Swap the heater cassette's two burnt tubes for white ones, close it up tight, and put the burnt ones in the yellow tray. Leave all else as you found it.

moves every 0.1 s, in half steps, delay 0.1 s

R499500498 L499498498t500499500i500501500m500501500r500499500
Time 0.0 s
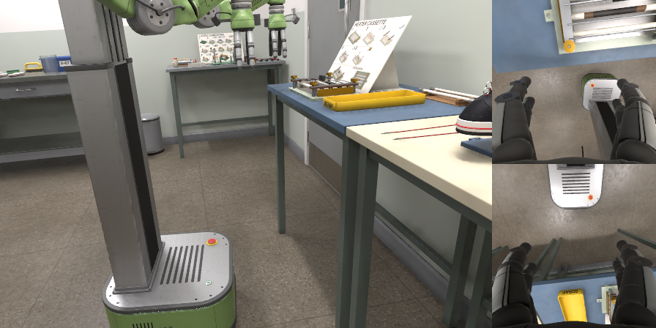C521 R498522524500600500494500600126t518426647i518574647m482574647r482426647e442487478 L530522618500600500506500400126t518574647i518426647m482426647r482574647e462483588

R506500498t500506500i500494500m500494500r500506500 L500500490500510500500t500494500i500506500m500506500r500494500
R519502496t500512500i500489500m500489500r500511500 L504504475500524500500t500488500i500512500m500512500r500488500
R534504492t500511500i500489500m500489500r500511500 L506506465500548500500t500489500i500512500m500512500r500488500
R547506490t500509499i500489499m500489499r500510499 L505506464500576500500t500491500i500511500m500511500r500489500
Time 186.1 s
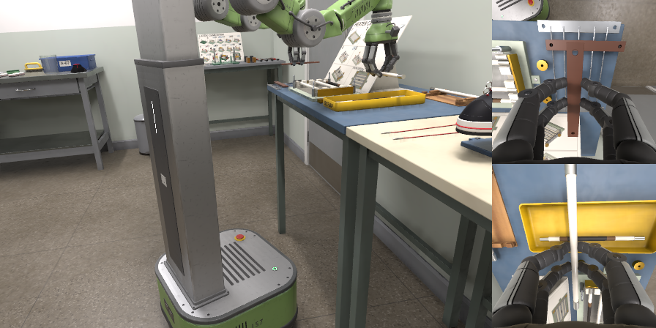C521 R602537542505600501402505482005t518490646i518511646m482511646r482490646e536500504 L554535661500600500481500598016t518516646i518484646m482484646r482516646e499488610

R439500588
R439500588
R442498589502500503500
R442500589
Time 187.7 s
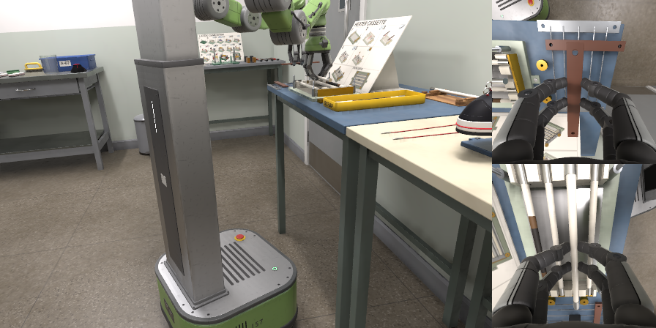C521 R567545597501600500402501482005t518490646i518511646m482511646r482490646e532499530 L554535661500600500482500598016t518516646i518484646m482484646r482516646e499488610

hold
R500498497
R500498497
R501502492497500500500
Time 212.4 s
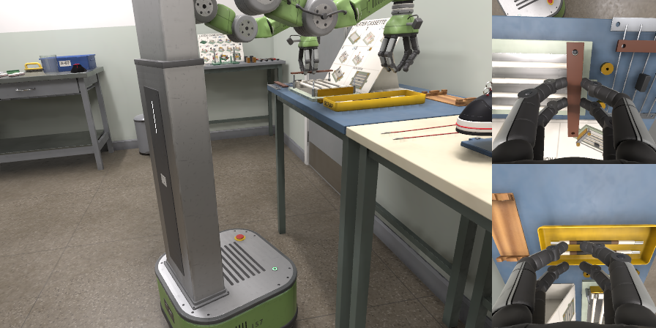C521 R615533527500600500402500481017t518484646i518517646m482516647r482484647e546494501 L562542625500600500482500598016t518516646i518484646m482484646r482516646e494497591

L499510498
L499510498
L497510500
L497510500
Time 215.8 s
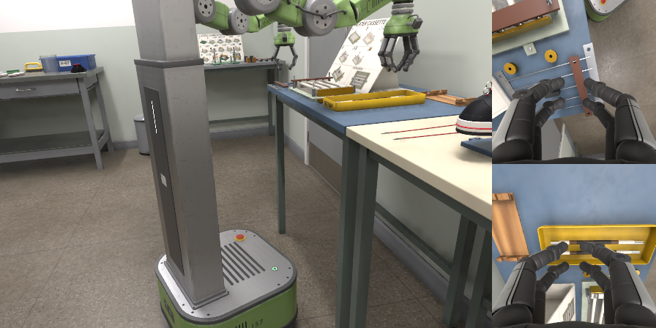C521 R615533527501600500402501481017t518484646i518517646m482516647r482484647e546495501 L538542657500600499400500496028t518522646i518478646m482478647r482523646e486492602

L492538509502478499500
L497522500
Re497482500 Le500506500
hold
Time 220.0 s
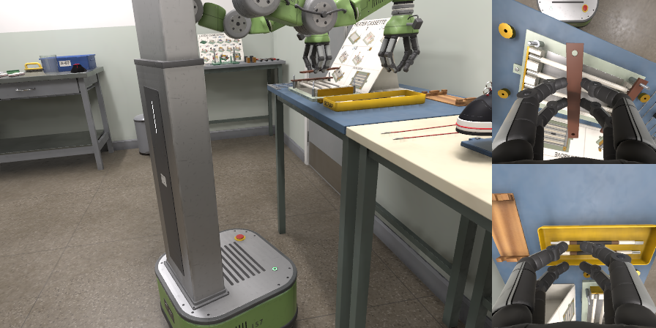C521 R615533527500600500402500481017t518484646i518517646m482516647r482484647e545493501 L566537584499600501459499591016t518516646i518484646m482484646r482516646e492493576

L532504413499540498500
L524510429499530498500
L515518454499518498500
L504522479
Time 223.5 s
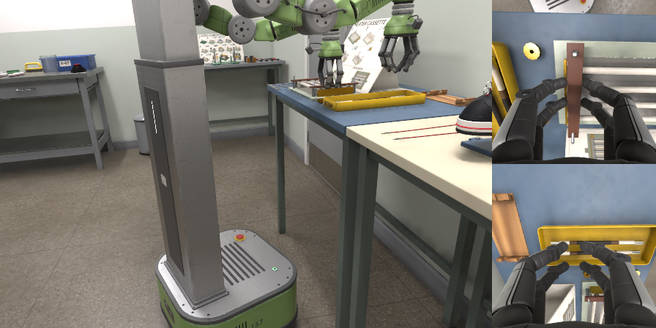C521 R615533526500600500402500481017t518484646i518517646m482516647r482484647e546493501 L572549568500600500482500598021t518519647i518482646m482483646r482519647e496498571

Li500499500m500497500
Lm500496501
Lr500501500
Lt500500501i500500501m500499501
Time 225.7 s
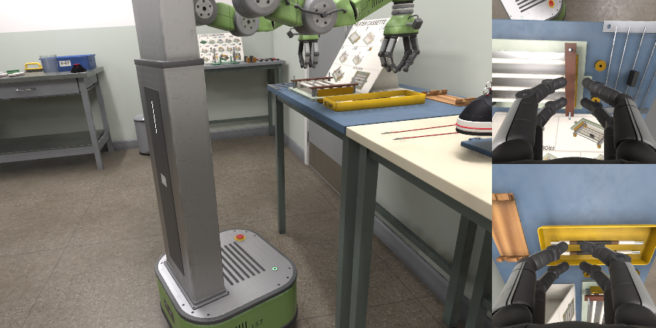C521 R615533527500600500402501481017t518484646i518517646m482516647r482484647e545493501 L561535633499600499481501598022t518520647i518481646m482481646r482519647e497491597

L479502608
L481508604
L483526590
L485542574
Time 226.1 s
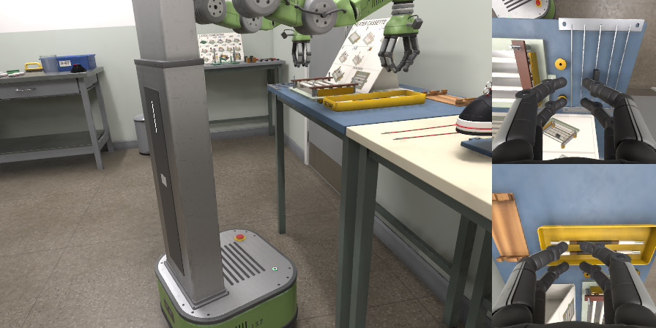C521 R615533527501600500402501481017t518484646i518517646m482516647r482484647e545493501 L557537656499600499481501598022t518520647i518481646m482481646r482519647e500489609

L490548543503498498500
L496542515
L500524500
L500506497
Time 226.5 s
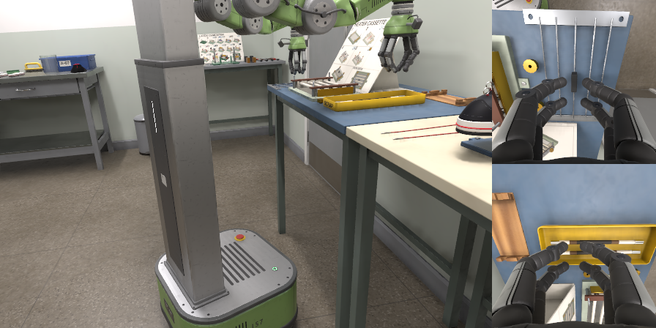C521 R615533527501600500402501481017t518484646i518517646m482516647r482484647e545493501 L555547664500600499481501598022t518519647i518481646m482481646r482519647e500491611

hold
hold
hold
hold
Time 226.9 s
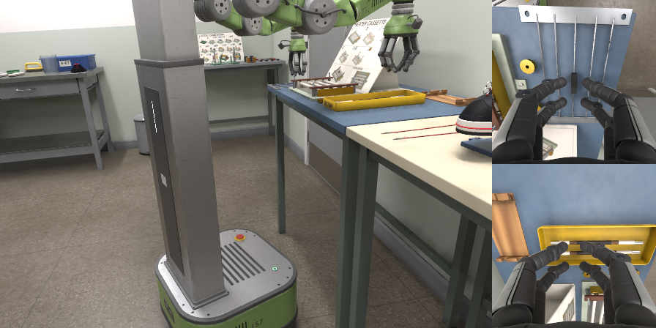C521 R615533527500600500402500481017t518484646i518517646m482516647r482484647e545493501 L556547664500600500480500598022t518519647i518481646m482481646r482519647e500491611

hold
L499498496
hold
hold
hold
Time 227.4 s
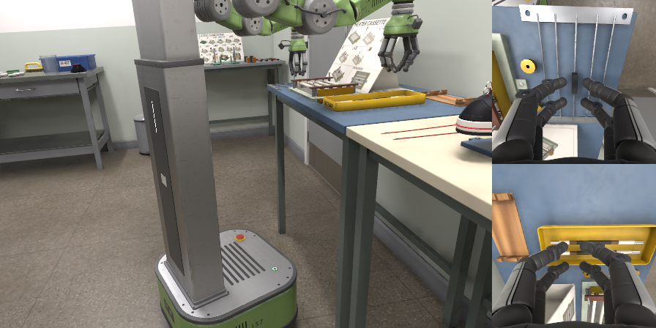C521 R615533527500600500402501481017t518484646i518517646m482516647r482484647e545493501 L556547664500600500480500598022t518519647i518481646m482481646r482519647e500492611

L497520500
L496538498
L496538498
L497528500t500497500i500503500m500502500r500497500
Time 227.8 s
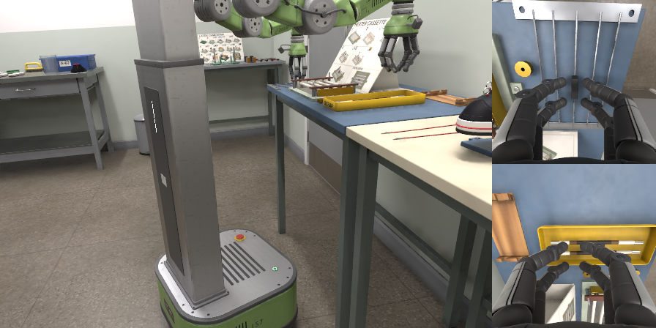C521 R615533527500600500402501481017t518484646i518517646m482516647r482484647e545493501 L556553664500600500480500598022t518519647i518481646m482481646r482519647e499493611

L497518500t500495500i500505500m500505500r500495500
L499508498t500495500r500495500
L499502498t500495500i500505500m500505500r500495500
Lt500495500i500505500m500505500r500495500
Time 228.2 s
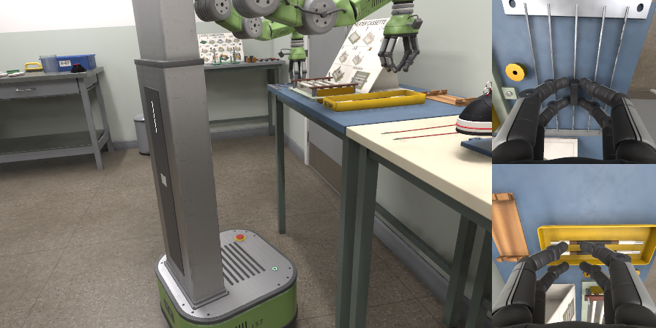C521 R615533527500600500402501481017t518484646i518517646m482516647r482484647e545493501 L556556664500600500480500598012t518514647i518486647m482486647r482514647e499494611

Lt500495500i500505500m500505500r500495500
Lt500501500i500501500m500502500r500499500
Lt500488494i500518492m500517492r500483492
Lt500476486i500533479m500533479r500467479
Lt500467479i500543468m500542468r500457467
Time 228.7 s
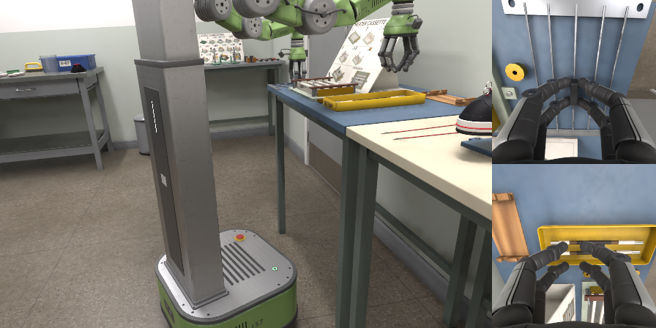C521 R615533527500600500402500481017t518484646i518517646m482516647r482484647e545493501 L555556664500600500480500598007t518512646i518489646m482489646r482512647e499494611

Lt500469480m500541470r500458469
Li500541470r500459470
Lt500470481
hold
L499496498
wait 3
L496480498
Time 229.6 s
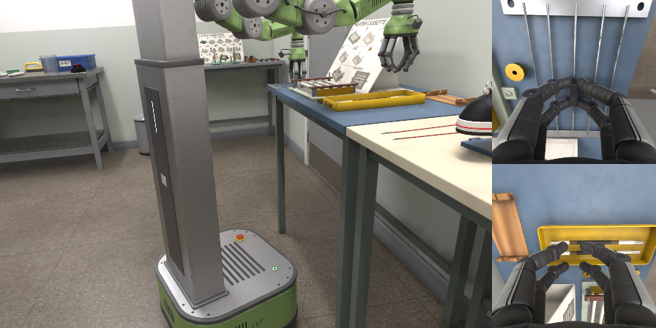C521 R615533527500600500402500481017t518484646i518517646m482516647r482484647e545493501 L556556664500600500480500598005t518510645i518489646m482490645r482511645e499494611

L498462497
L499448498
L499438496
L501430484500492500500
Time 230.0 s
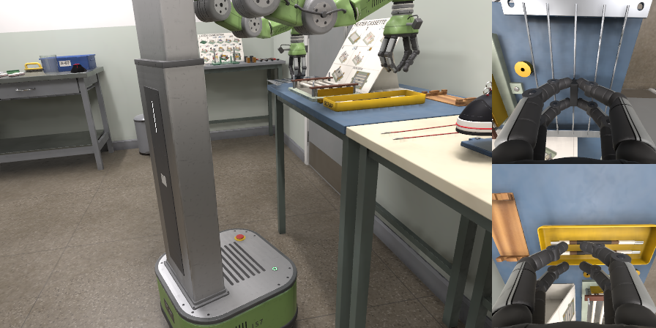C521 R615533527500600500402500481017t518484646i518517646m482516647r482484647e545493501 L555548664500600500480500598005t518510645i518489646m482490645r482511645e499492611

L506428468498480501500
L513442440498460501500
L518462414498444501500
L521480399498434501500
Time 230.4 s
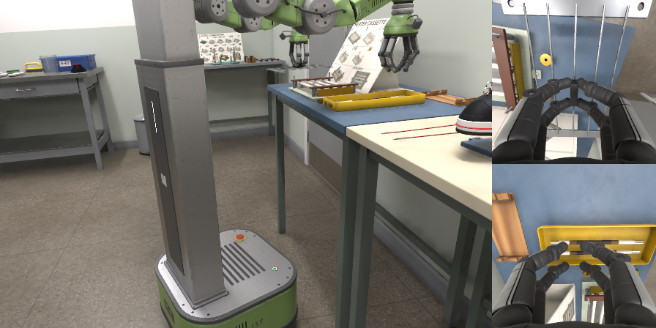C521 R615533527500600500402500481017t518484646i518517646m482516647r482484647e545493501 L558535655500600501460500592005t518510645i518489646m482490645r482511645e499488604

L523492395498428501500
L523498395498424501500
L523500395498424501500
L523500395499426498500
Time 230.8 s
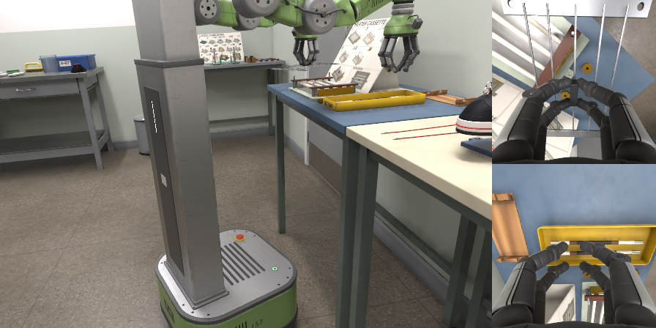C521 R615533527500600500402500481017t518484646i518517646m482516647r482484647e545493501 L563533633500600501419499559005t518510645i518489646m482490645r482511645e497486593

L522500393499426498500e498494457
Re503502500 L522500393497426500500e501492462
L522500396497428500500
L519504408497442500500
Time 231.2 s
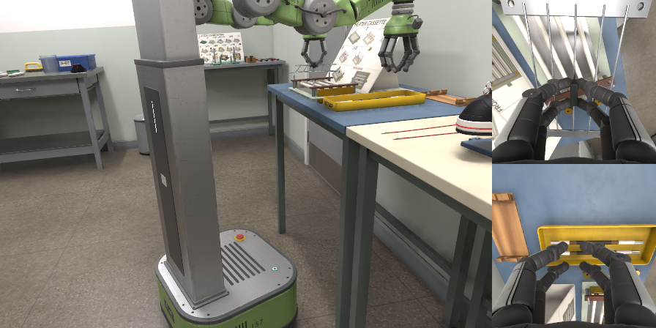C521 R615533527500600500402501481017t518484646i518517646m482516647r482484647e546493501 L568534611500600501400500508005t518510645i518489646m482490645r482511645e496484584

L516508425500458500500
L510514453500478500500
L503518478497492500500
L498514494497498500500
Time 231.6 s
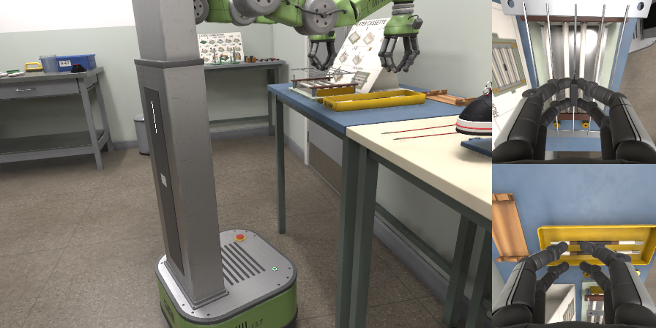C521 R615533526500600500402500481017t518484646i518517646m482516647r482484647e546493501 L571536597499600501402500482005t518510645i518489646m482490645r482511645e496484580

hold
hold
hold
L497498500
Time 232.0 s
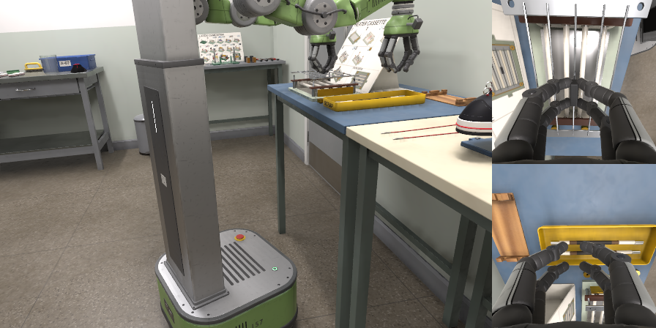C521 R615533527500600500402500481017t518484646i518517646m482516647r482484647e546493501 L571538597500600500402500481005t518510645i518489646m482490645r482511645e496484580

hold
L497500500
L497500502
hold
L497498500
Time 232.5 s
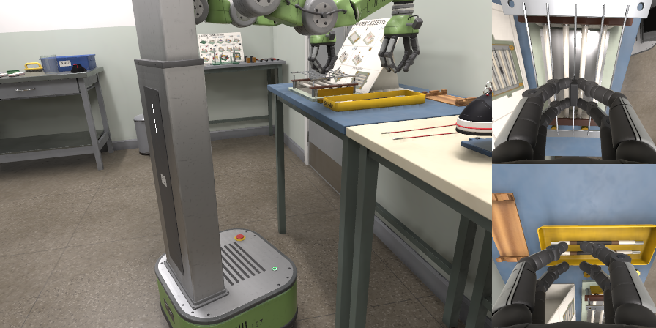C521 R615533527500600500402500481017t518484646i518517646m482516647r482484647e546493501 L571538597500600500402500481005t518510645i518489646m482490645r482511645e496484581

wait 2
Li500542469r500459471
L498500501
L498504501502502499500
L497508500
L497510500
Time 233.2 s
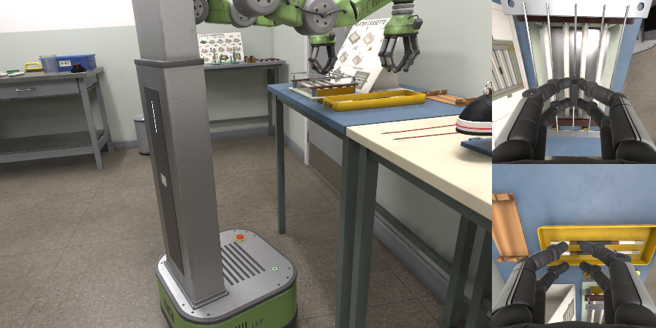C521 R615533527500600500402500481017t518484646i518517646m482516647r482484647e546493501 L571539597500600501402500482005t518510645i518489646m482490645r482511645e496485580

L497508500
L497508500
L497510500
L497510500
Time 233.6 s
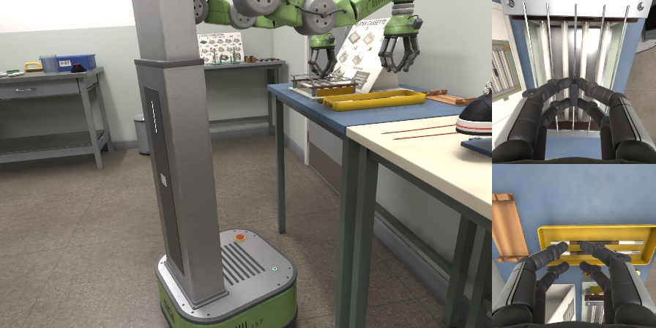C521 R615533527500600500402500481017t518484646i518517646m482516647r482484647e546493501 L571542597500600501402500482005t518510645i518489646m482490645r482511645e496486580

L498508501
L498508501
L497508500
L497508500t500484492i500524487m500523488r500477488
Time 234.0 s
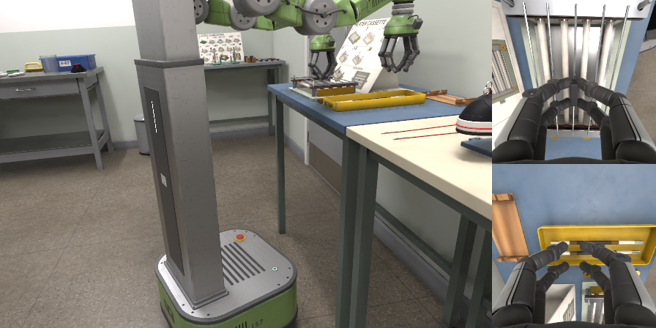C521 R615533527500600500402500481017t518484646i518517646m482516647r482484647e546493501 L571544597500600501402500482005t518510645i518489646m482490645r482511645e496487580

Lt500501500i500501500m500501500r500499500
Li500499500m500499500r500501500
Lt500501500i500499500m500499500r500501500
Lt500501500i500499500m500499500r500501500
L497500500t500502500i500498500m500498500r500502500
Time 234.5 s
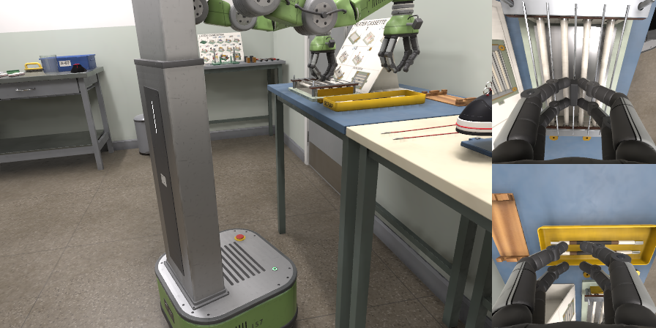C521 R615533527500600500402500481017t518484646i518517646m482516647r482484647e546493501 L571545597500600501402500482012t518514646i518486646m482486646r482514646e496487580

Lm500498499r500502499
hold
Lt500501500i500498500m500499500r500501500
Lt500502500m500498501r500502501
Li500498500
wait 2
R488500517t500498500i500502500m500502500r500498500 L497480500t500502500i500498500m500498500r500502500
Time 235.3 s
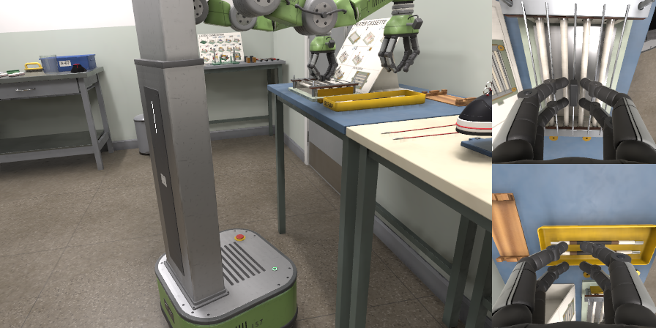C521 R615533527500600500402500481017t518484646i518517646m482516647r482484647e546493501 L571545597500600501402500482017t518517646i518483646m482484646r482516646e496487580

R478502537 L495462504
R466506558t500498500m500502500 L487460522500502500500
R457510575 L476470548498506501500
R448516587 L465482576498510501500
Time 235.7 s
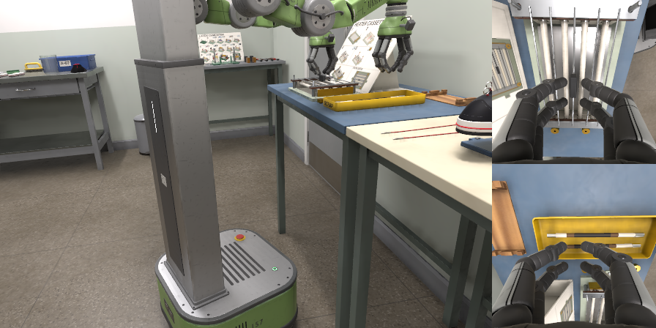C521 R610534536501600500402501481021t518482646i518519646m482518647r482482647e543495505 L570538600500600501401500484021t518518646i518482646m482482646r482518646e495484582

R447524590e483506528 L458490594500514500500e495502516
R457542575e489502516 L455496599500516500500e487514532
R468554554 L453500600500518500500
R482554526 L455506599502518499500
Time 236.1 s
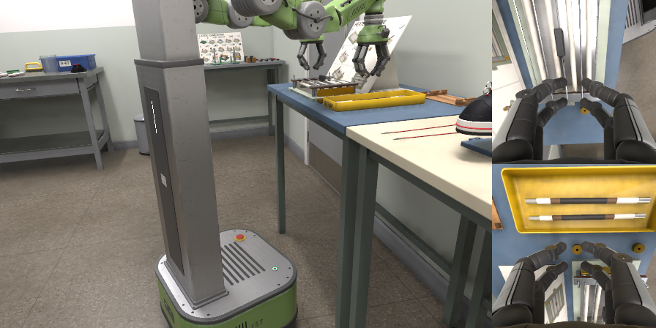C521 R600541553500600499402500481021t518482646i518519646m482518647r482482647e539497510 L561537620500600499400500494021t518518646i518482646m482482646r482518646e491486589

R495542506e500532503 L458512594503516500500e494504519
R499524498 L464532575501514502500
L474546555501510502500
L486548528502506499500
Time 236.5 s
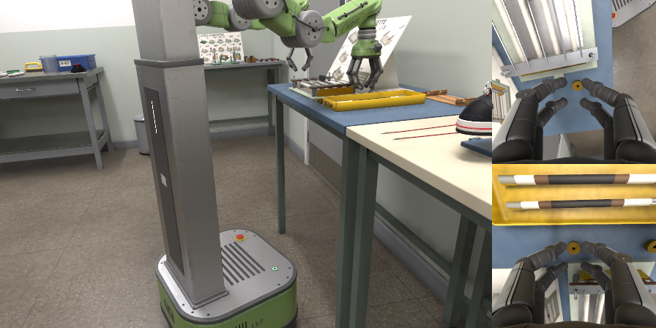C521 R599549555500600500402500481021t518482646i518519646m482518647r482482647e539502510 L553542639500600499400500506021t518518646i518482646m482482646r482518646e490489595

L493542508
L497522500
hold
L500500497
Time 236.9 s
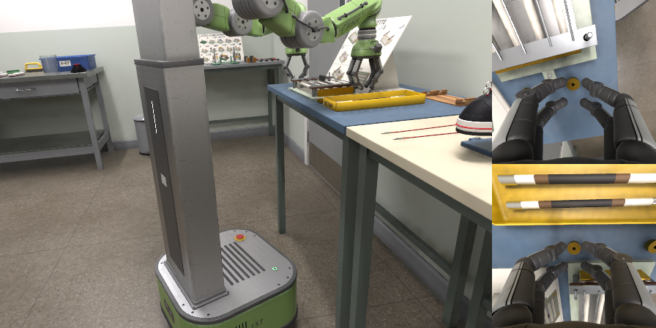C521 R599549555501600500402501481021t518482646i518519646m482518647r482482647e538502509 L552549641500600500400500508021t518518646i518482646m482482646r482518646e489491595

hold
R499502498 L499502498
R499518498 L500516497501500502500
R499532498498502501500e499502498 L500532497
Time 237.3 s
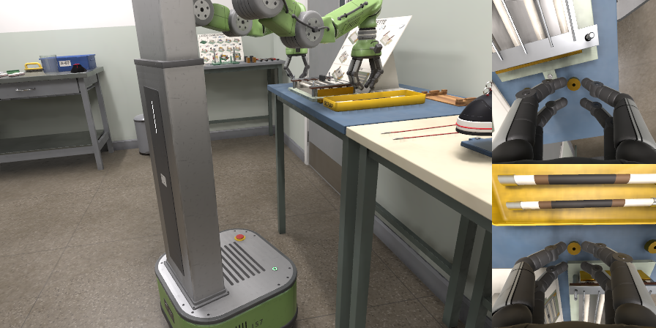C521 R599550555501600500402501481021t518482646i518519646m482518647r482482647e538502509 L552550641500600500400500507021t518518646i518482646m482482646r482518646e490492595

R499536498 L500536497
R500528500500500500500t500502500i500498500m500497500r500504500 L499530498t500499500i500502500m500502500r500498500
R499518498t500505500i500496500m500495500r500506500 L499518498t500496500i500505500m500504500r500496500
R499508498m500495500 L499508498m500504500r500496500
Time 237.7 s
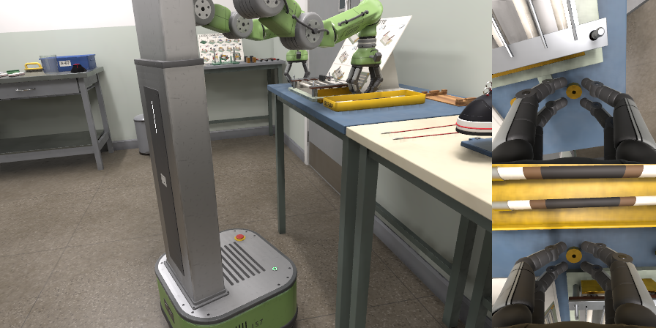C521 R600557555500600499402500482019t518483646i518518646m482517647r482483647e538503509 L552557641499600500400499508020t518518646i518482646m482483646r482517646e490494595

R496504498t500505500i500496500m500494499r500506499 Lt500496500i500505500m500504500r500496500
Rt500505500i500496500m500494499r500506499 Lt500496500i500505500m500504500r500495500
Ri500496500m500495500r500506500 Li500505500m500504500
Rt500505500i500496500m500496500r500505500 Lt500496500i500505500m500504500r500495500
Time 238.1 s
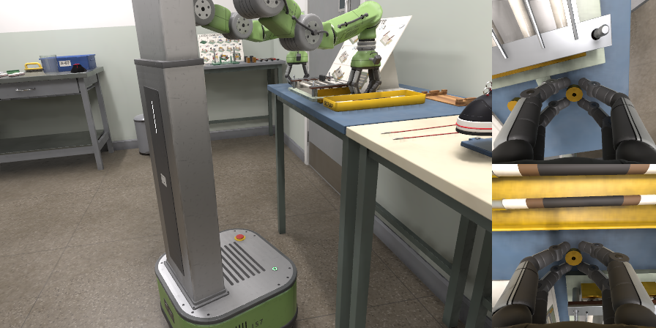C521 R599558555500600499402500482008t518489646i518513646m482510646r482490646e538503509 L552558641500600500400500508008t518513646i518488647m482487646r482512646e490494595

Rt500505500i500496500m500496500r500505500 Lt500496500i500505500m500504500r500495500
Rt500505500i500496500m500495500 Li500505500m500504500r500495500
Ri500496500 Lt500496500i500504500m500505500r500495500
Ri500495500 Lt500496501m500505500
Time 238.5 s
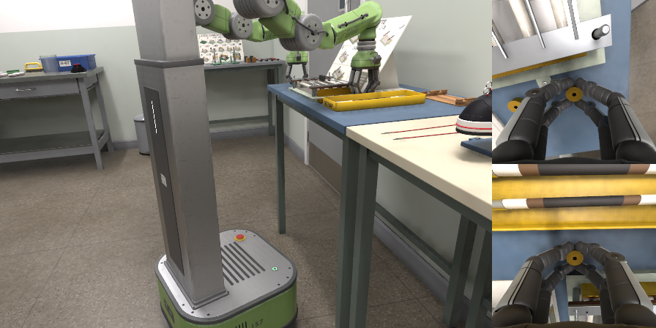C521 R599558555500600500402500482000t518494647i518509647m482508647r482494647e538503509 L552558641500600500400500508000t518509646i518493647m482492647r482507647e490494595

Rt500501500i500497500m500498499r500502499
Rt500505498i500494497m500492497r500508497 Lt500497498i500508497m500506497r500493497
R499498498t500510496i500488494m500486494r500514494 Lt500492496i500513494m500513494r500487494
R499492498t500512494i500485492m500482491r500518491 L499494498t500489494i500518491m500518491r500482491
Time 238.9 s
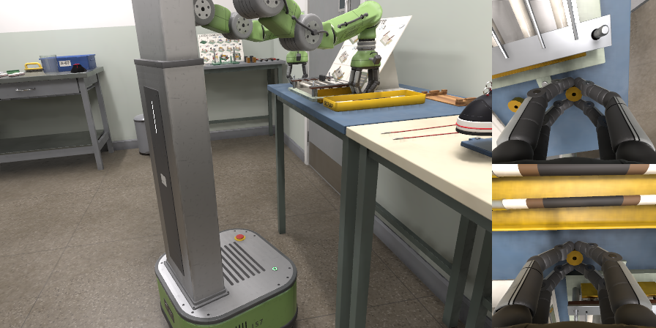C521 R599557555500600500402500482000t519495647i518508647m482507647r482494647e538503509 L552557641500600500400500508000t518507647i518494647m482494647r482506647e490494595

R499484498t500509495i500487494m500485493r500515493 L499484498m500517492
R499470498t500504498i500494497m500492496r500508496 L499468498
R499458498t499505498i500492497m500490496r500510496 L499458498t500494498i500508496m500509496r500490496
R499456498500496500500r500510495 L499454498500496500500
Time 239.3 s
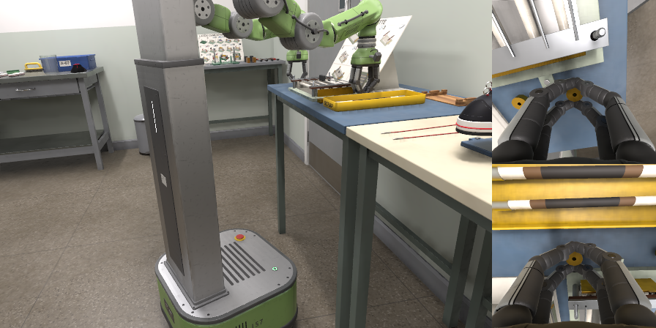C521 R599553555500600500402500482000t519498645i518504645m482503646r482497646e538502509 L552553641500600501400500508000t519505646i518498645m482497646r482503646e490492595

R497460500500488500500i500493497m500491496r500509496 L498458497500486500500
R498464501500466500500t499503499i500495498m500493497r500507497 L498462497500462500500t499495498i500508497m500508497r500492496
R498466504500438500500t499502499i500496498m500494497r500506497 L498464494500436500500t499496498i500506498m500507497r500493497
R498466504500414500500 L496466491500412500500r500494497
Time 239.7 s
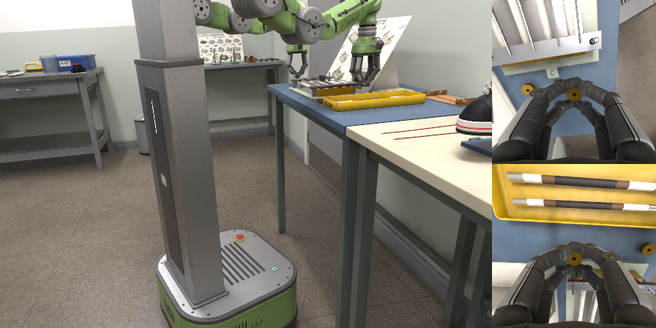C521 R599545555500600500407500464000t519498646i518504645m482503646r482497647e539497510 L552544641500600501401500487000t519504646i518498646m482497646r482503646e490487595

R496468508498400501500 L495468486500398500500
R496470511498392501500t499504498i500493497m500492496r500509496 L494470482500392500500i500507496m500508496r500492496
R495474516500390500500t499505497i500492496m500491495r500510495 L493474478499390498500t499495498i500508496m500509496r500491496e493484490
R493478520501390502500e502482506 L491480474499390498500t499494497r500490495e492502489
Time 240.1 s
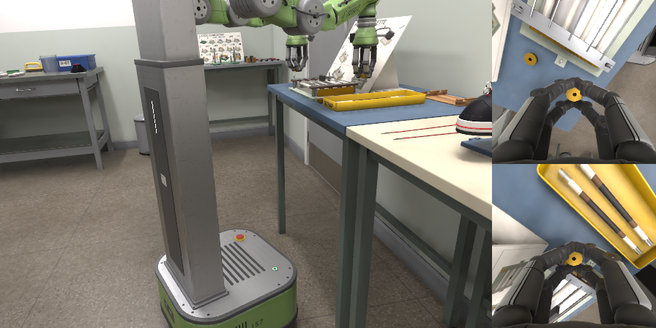C521 R599538558500600499457499410000t519498646i518504645m482503646r482497646e539490511 L552538638500600501436500423000t519504646i518498646m482497646r482503646e488482593

R494482525501390502500t500506497i500492496m500490495r500511495e505496506 L490488470500388500500i500508496m500510495e490510487
R493490528500392500500t500508496i500488494m500486493r500514493 L489494468500388500500i500507497m500508496r500491496e489514486
R493494530500392500500 L490494467500390500500i500509495m500510495r500490495e488514484
R492496529500390500500t499507496i500490495m500488494r500513493e503486510 L489498466500390500500t499493497i500510495m500511495r500489495e488510484
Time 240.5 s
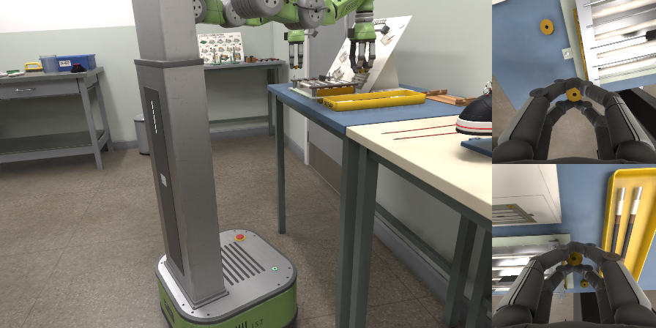C521 R598536564500600499536499407000t519498646i518504645m482503646r482497646e540487515 L550536631500600501514501401000t519504646i518498646m482497646r482503646e485485589

R490500527502394499500e502500509 L489500466499392498500e486508485
R492502529503408500500i500489495m500487494r500514493 L489502466499406498500r500489494e486508485
R493504528501426502500t499508497i500488495m500486493r500515493 L489504468500424500500t500495498i500507497m500508496r500491496e488508487
R496512521500452500500 L492512476500452500500r500492496
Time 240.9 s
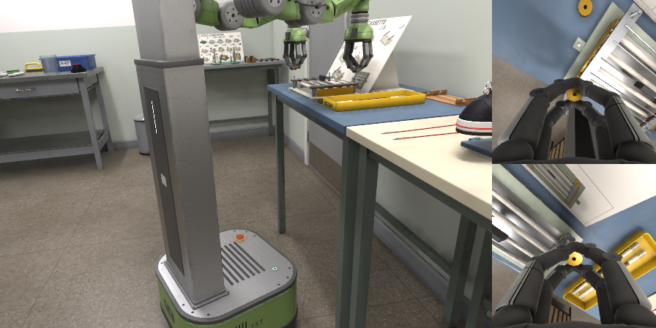C521 R596536570500600500589500454000t519498645i518504645m482503646r482497646e541485518 L548536624500600501577500436000t519504646i518498646m482497646r482503646e481486585

R496518511500478500500t499507497i500490496m500488494r500512494 L495520484498478501500
R496512505t499502499i500496499m500494498r500506497 L497514492t499496498i500506497m500506497r500493497
R497504500502500499500t499501499i500498499m500496499r500505498
Rr500504498 Lm500507497
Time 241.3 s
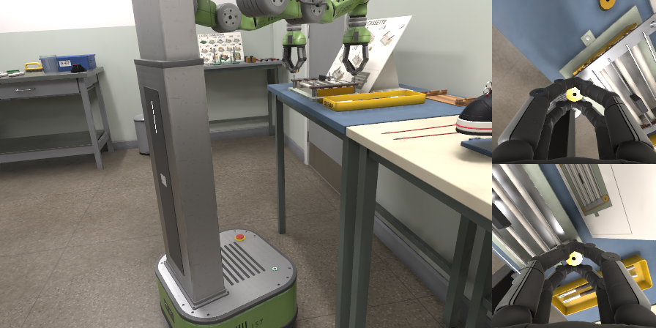C521 R596539573500600499595500469000t519498646i518504646m482503646r482496647e541486519 L547539622499600500586501449000t519504646i518498646m482497646r482503646e480487584

Rm500497498 Lt499495497i500507496m500508496r500492495
Ri500497499m500496498r500505498 Lt499497498i500505498m500506497r500494497
Rt499503499i500496498m500495497r500506497 Lt499496498i500506497m500507497r500493497
R502498499 Lt499494498i500509496m500510496r500490496
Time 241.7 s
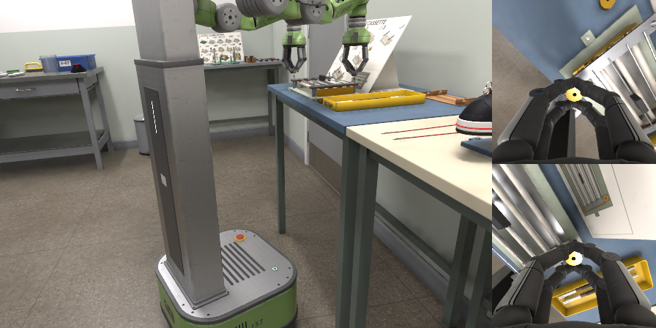C521 R595539573500600500595500469000t519498646i518504646m482503646r482496647e541486519 L547539622499600500586501449000t519504646i518498646m482497646r482503646e480487584

Lm500509496
Lt499495498i500506497m500507497r500492496
R498498497 Lt499498499i500503499m500504498r500496498
hold
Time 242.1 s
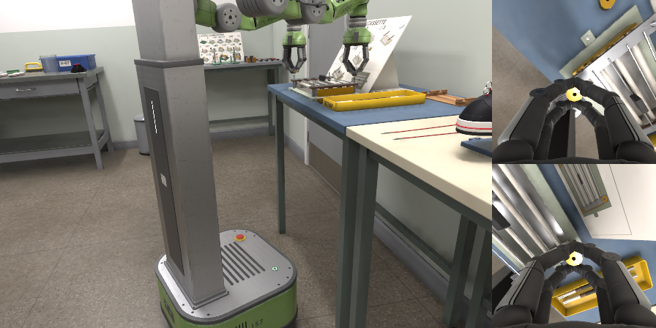C521 R596539573500600500595500469000t519498646i518505646m482503646r482496646e541486519 L547539622499600500586501449000t519504646i518498646m482497646r482503646e480487584

Lt499497498i500505498m500505497r500495497
R499502498t499504498i500493497m500492497r500509496 L496502498502504499500t499495497i500507496m500507496r500492496
R497510500t499510495i500486493m500485492r500517492 L496510498502510499500t499494497i500509495m500509495r500490495
R496514498500502500500m500484492 L496514498499512498500t500490495i500514492m500515492r500485492
